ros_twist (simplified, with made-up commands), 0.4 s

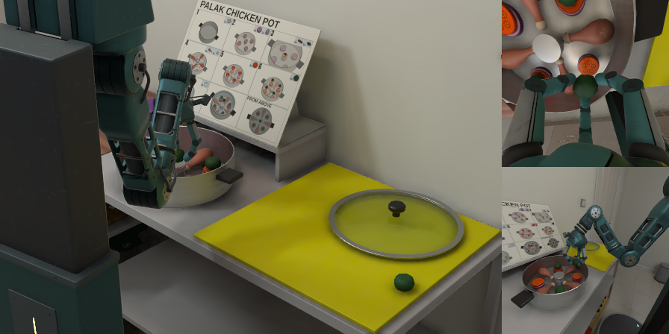R 441 139 119, 0 0 -100, -76 -65 0, 35, tips 0 -26 152, 22 13 152, -22 13 152. Base. Camera -947 -932 978, 76 47 -46, 53 -85 1

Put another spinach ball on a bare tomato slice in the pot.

twist: {linear: {x: -0.009, y: -0.009, z: -0.118}, angular: {x: 0.00, y: 0.00, z: 0.00}}
gripper: {position: 0.020}
thumb: {thumb_x: 0.000, thumb_y: 0.000, thumb_z: 0.000}
index: {index_x: 0.000, index_y: 0.000, index_z: 0.000}
middle: {middle_x: 0.000, middle_y: 0.000, middle_z: 0.000}
cmd_vel: {linear: {x: 0.000, y: 0.000}, angular: {z: 0.000}}
